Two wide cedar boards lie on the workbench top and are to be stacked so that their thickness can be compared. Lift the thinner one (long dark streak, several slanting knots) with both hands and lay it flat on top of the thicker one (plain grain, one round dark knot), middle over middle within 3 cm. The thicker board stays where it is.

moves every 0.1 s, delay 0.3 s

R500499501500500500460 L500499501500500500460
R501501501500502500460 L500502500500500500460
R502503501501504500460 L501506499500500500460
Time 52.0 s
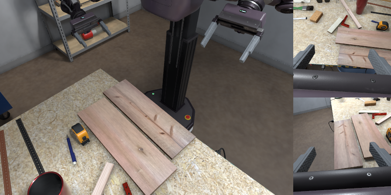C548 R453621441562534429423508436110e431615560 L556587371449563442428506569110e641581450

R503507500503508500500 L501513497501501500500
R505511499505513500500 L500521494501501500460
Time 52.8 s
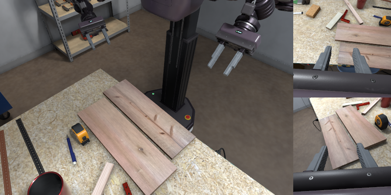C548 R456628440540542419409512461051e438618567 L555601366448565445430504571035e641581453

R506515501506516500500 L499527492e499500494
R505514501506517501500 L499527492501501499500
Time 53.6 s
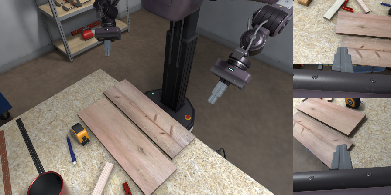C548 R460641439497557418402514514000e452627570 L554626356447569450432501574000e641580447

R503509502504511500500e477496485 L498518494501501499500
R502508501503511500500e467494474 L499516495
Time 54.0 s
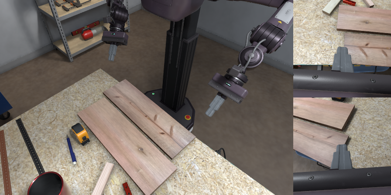C548 R463647439480563425407512535000e456631568 L554637353446570453433499575000e640580442

R503508503503509499500e462484444 L500513497501501500500
R506507502503508499500 L500512497
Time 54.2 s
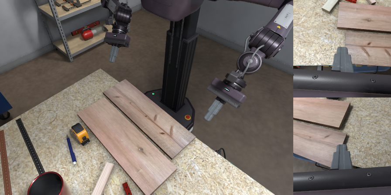C548 R463649439474565428410511542000e449630563 L554641351447571453434499575000e640580440

R507506502502507499500 L500510497
R502506503502507500500 L499509498501500500500
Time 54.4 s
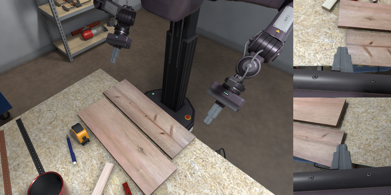C548 R464651440470567432413511549000e441627554 L553644350446571454434499575000e639580438

R501506503503506500500 L500509498
R502505503503506500500e490462449 L500509498501501500500
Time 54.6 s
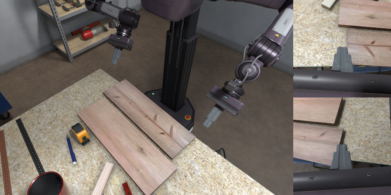C548 R466652440467568435416510553000e433623540 L553647349446571455434499576000e639580437

R501506504503508501500e496462452 L500511498
R501507504504510501500e502472462 L500515495e495502488
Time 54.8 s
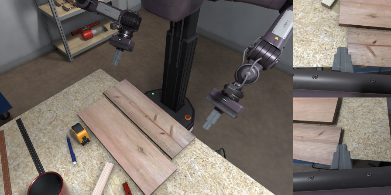C548 R465654440463569438419508557000e426614525 L553649348446571455434498575000e638580435

R503508504504511500500e506488476 L499516495501501500500e495502487
R504506503503508500500e506499488 L499512497
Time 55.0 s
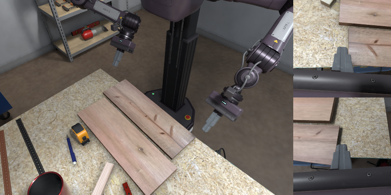C548 R466655440460570441421507561000e423605514 L553652347446572456435497576000e638580433

R502503503501505500500e503502496 L500506499
R501500503
